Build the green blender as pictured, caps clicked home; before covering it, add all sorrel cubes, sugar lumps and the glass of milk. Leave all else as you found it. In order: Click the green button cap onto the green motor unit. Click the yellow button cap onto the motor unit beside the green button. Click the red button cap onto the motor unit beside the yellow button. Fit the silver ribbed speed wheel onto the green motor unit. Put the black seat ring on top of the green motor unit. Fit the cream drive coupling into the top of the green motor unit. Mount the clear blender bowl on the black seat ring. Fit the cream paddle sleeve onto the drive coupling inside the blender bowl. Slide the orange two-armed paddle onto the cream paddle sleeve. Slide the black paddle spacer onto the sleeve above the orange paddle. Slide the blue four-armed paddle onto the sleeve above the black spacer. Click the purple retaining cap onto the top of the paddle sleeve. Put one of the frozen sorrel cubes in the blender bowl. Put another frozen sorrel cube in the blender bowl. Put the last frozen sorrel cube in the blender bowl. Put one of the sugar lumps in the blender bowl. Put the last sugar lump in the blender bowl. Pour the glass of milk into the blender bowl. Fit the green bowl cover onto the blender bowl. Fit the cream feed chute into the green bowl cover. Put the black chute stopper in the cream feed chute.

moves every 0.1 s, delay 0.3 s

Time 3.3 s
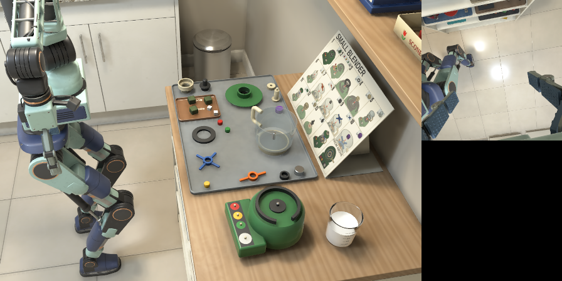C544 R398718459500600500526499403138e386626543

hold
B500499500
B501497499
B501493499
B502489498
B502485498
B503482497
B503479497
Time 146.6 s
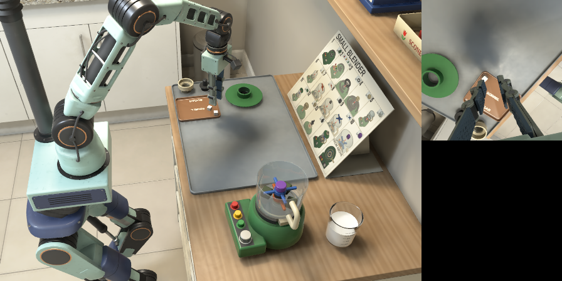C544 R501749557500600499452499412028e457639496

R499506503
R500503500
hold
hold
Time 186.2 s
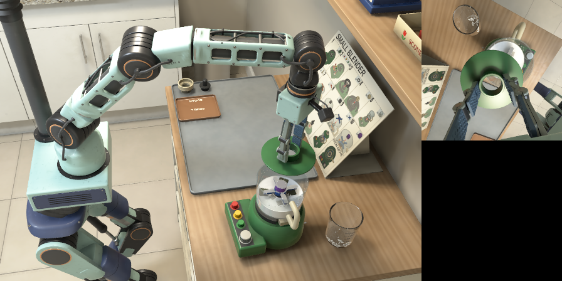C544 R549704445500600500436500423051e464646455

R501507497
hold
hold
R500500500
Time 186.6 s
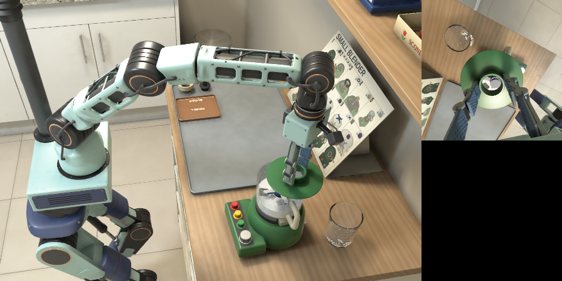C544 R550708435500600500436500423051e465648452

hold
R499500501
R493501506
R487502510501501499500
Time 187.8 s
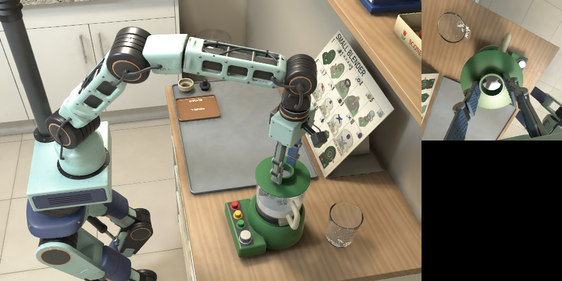C544 R544713440501600500436501423051e457641454

R500513500
R500515500
R500516500
hold
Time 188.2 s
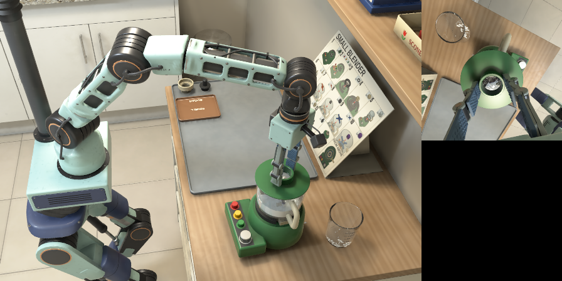C544 R544714440501600499436500423051e458641454

hold
hold
hold
hold
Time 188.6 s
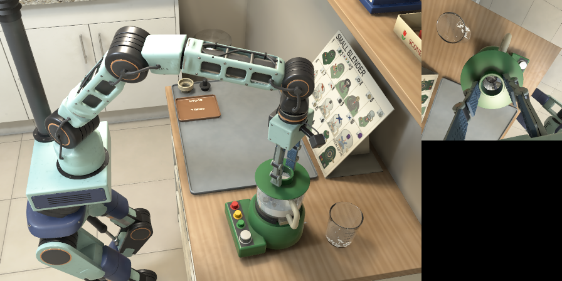C544 R544714440502600500436501423051e457641454

R501517500
R501519500
R500520500
R500521500
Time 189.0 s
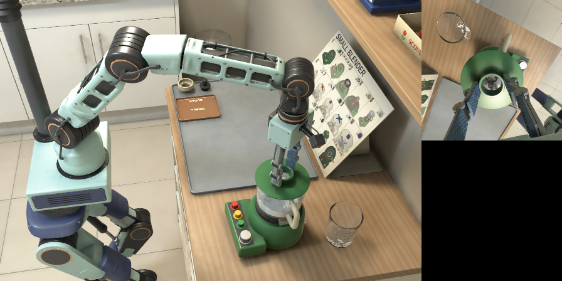C544 R544714440502600500436501423051e457641454

hold
hold
hold
R500520500
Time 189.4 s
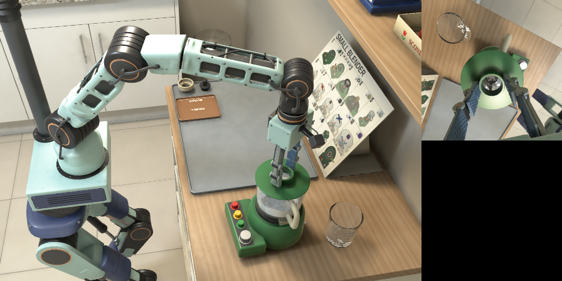C544 R544715440502600499436501423051e457641454

hold
hold
hold
hold
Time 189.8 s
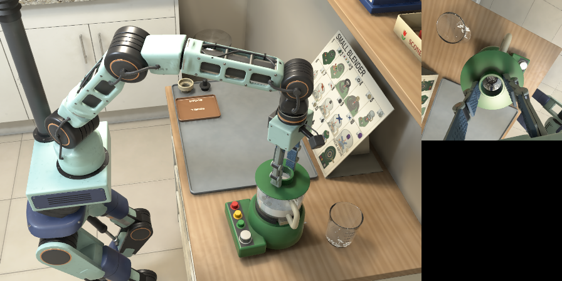C544 R544715440502600500436501423051e457641454

hold
hold
hold
hold
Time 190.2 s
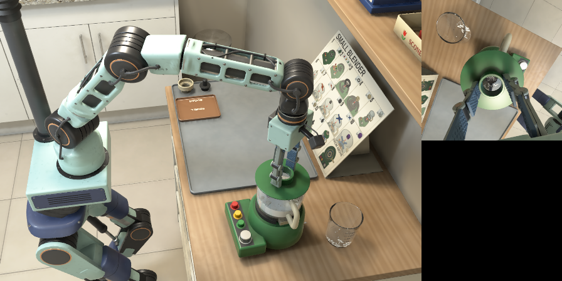C544 R544715440502600500436501423051e457641454

hold
hold
hold
hold
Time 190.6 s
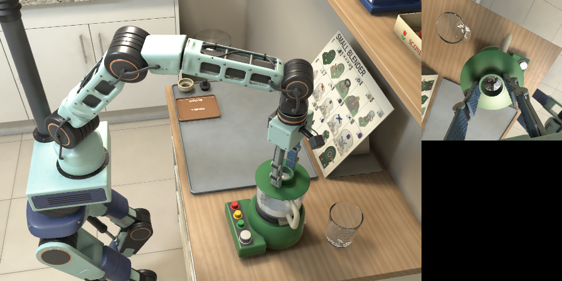C544 R544715440502600500436501423051e457641454

hold
hold
hold
hold
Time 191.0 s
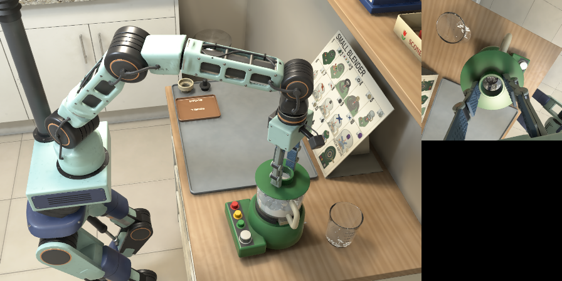C544 R544715440502600500436501423051e457641454

hold
hold
hold
hold
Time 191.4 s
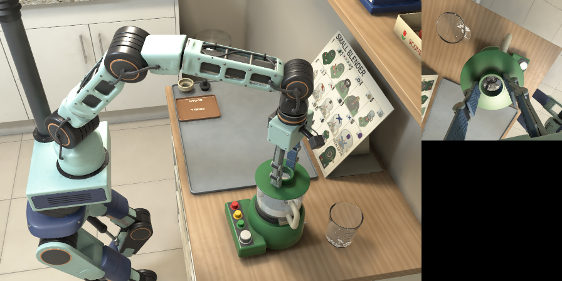C544 R544715440502600500436501423051e457641454

hold
hold
hold
hold
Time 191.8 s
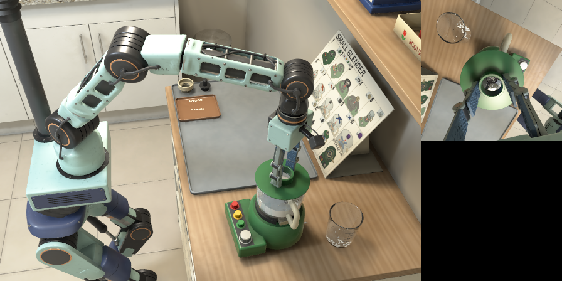C544 R544715440502600500436501423051e457641454

hold
hold
hold
hold
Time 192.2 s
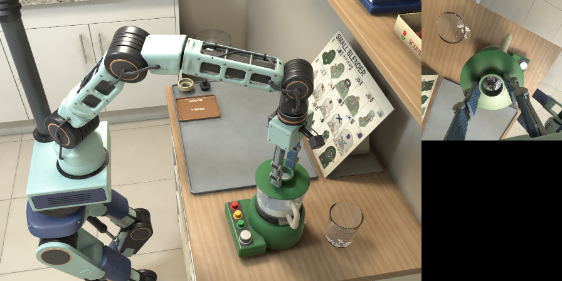C544 R544715440502600500436501423051e457641454

hold
hold
hold
hold
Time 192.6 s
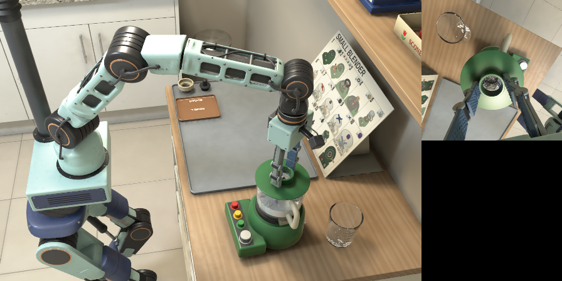C544 R544715440502600500436501423051e457641454

hold
hold
hold
hold
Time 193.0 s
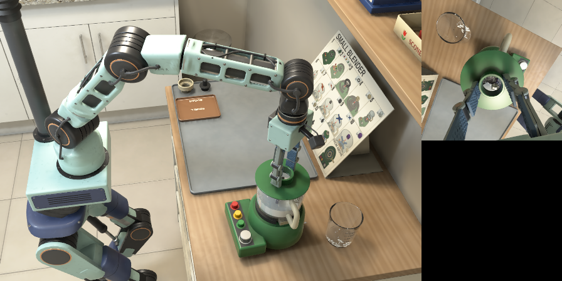C544 R544715440502600500436501423051e457641454

hold
hold
hold
hold
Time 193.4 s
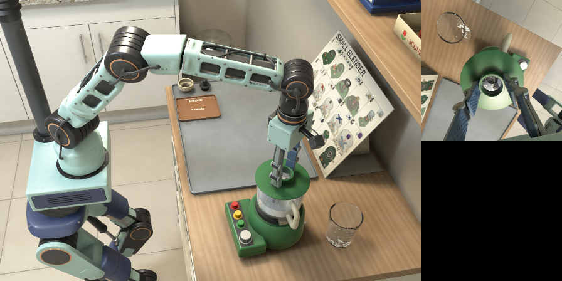C544 R544715440502600500436501423051e457641454

hold
hold
hold
hold
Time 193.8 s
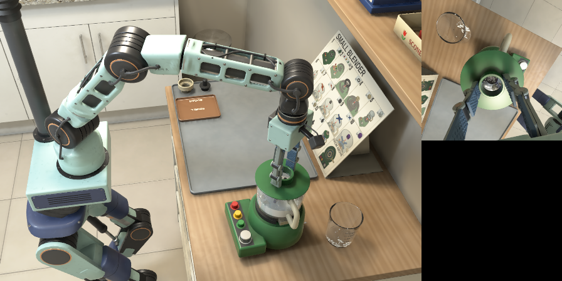C544 R544715440502600500436501423051e457641454

hold
R500511500
R500504501
R500501501
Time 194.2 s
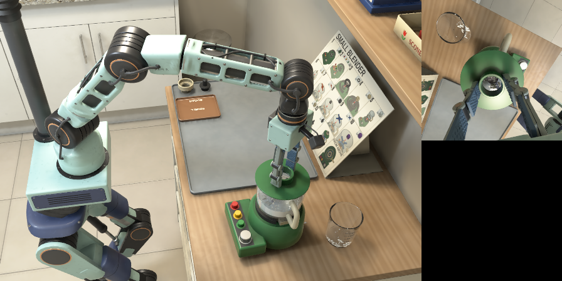C544 R544715440502600500436501423051e457641454

R500500501500500501510
R500499500500500501508
R500499500
hold
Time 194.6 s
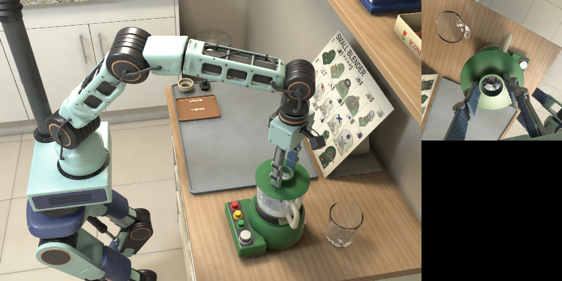C544 R544715440501600500436501423051e457641454

R500499500
R500490500e498500498
R499480502e497498500
R493472514e492492507
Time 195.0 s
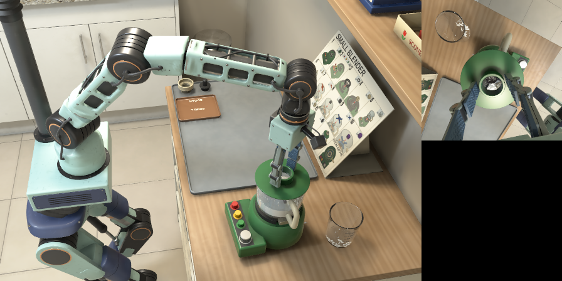C544 R544715440500600500436501423059e458641454

R487472529e485486514
R481488543e479482518
R478507551500500500512
R477517555
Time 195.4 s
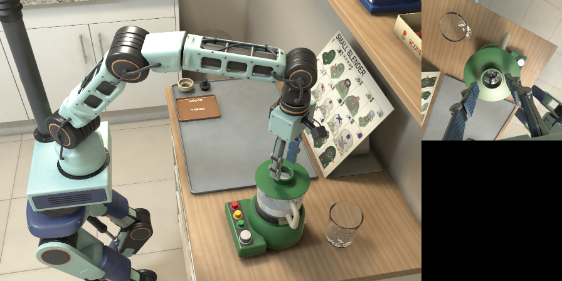C544 R542705444501600501436501423059e454638457

R477517554
R476517553
R476518554
R477518554
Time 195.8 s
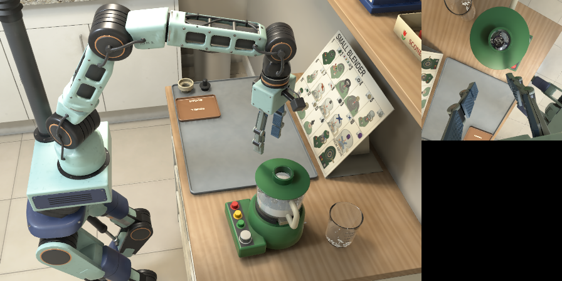C544 R532708466501600500436501423071e444630466

R477518554
R477517553
R476517553
R476517553
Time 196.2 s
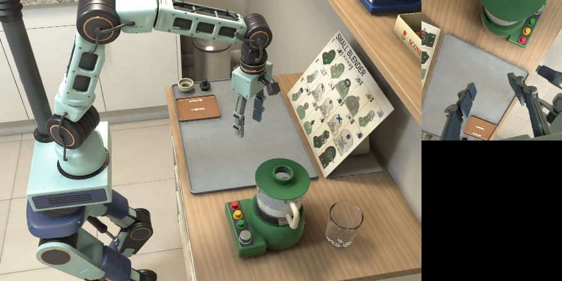C544 R522716490501600500436501423071e437627474

R477517553e503501509
R477517553e507503509
R477518553
R476518553
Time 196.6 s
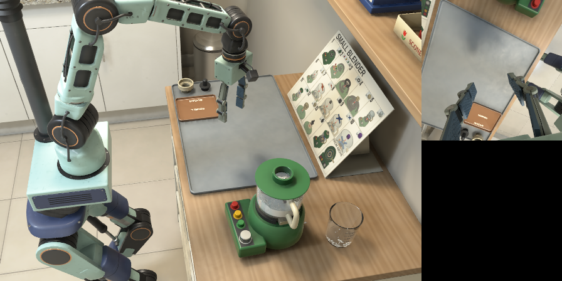C544 R511724514501600500436501423071e436626479

R476518554
R477517554500500501500
R477517554
R477518553
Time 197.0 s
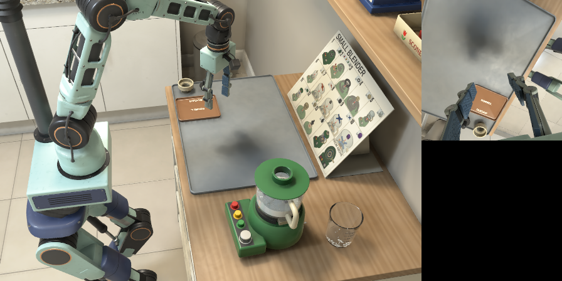C544 R501731537501600500436501423071e441628486

R476518552e516513525
R476518554e516515528
R477518554e514517532
R477518553e511518534
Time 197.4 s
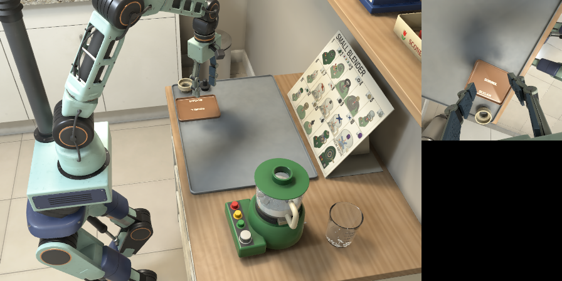C544 R491739561500600499436499423071e448634497

R479517548e508518533
R483514538e505516528
R489511526e502511519
R495508513e501506509
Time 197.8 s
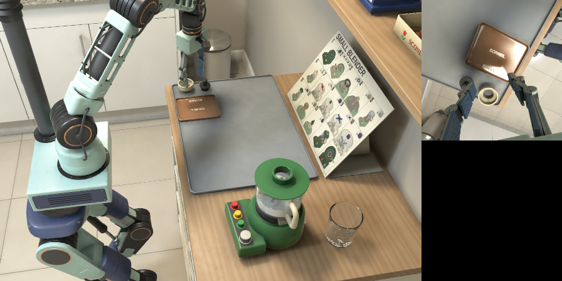C544 R481747584500600500436500423071e454642512

R499506503e501502502
Re501500499
hold
R500500500
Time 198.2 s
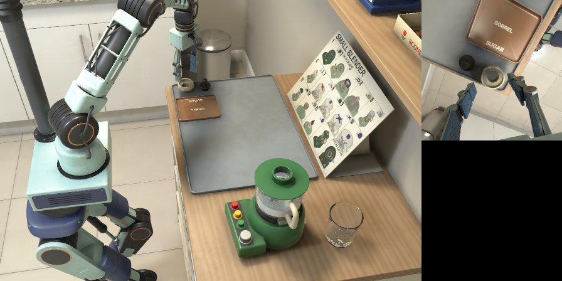C544 R477752594500600500436500423071e454646518

hold
hold
hold
hold
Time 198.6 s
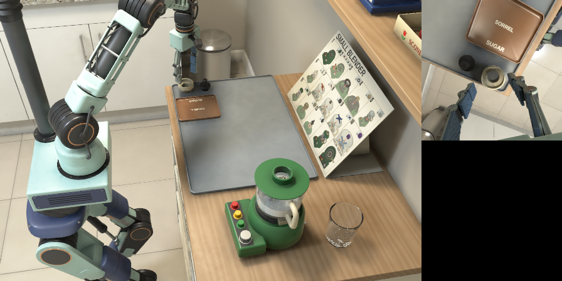C544 R477752594500600501436500423071e455645518

R499507499
R498514498499499499500
R498518499
R499518500
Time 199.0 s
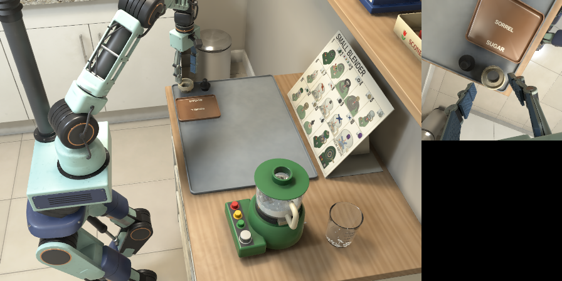C544 R477752594500600501436500423071e455646518

R500514499
R500509499
R500504500
hold
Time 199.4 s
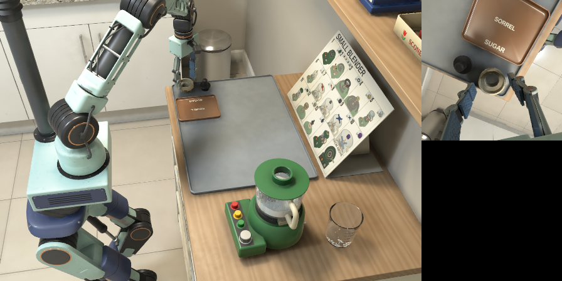C544 R476760593501600500436500423071e456648520

R500500500
R500500500500500500460
R500500500500500500460
R500500500500500500460
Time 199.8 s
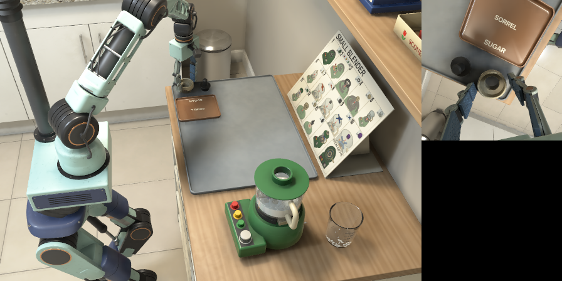C544 R476761593501600500436500423071e456648521

R500500500500500500460
R500500500500500500490
R500500500500500500490
R500500500500500500490
